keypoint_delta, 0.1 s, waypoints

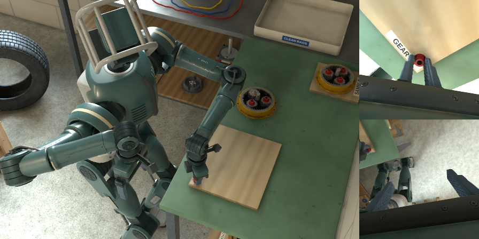R -155 1165 761, 0 100 0, -43 0 -90, 110. L 40 1473 964, 1 100 0, 31 0 -95, 21. Base. Camera 1500, -1 76 65, 100 2 0

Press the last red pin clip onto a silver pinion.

R500500500 L501499500494501512502501488 B500500500
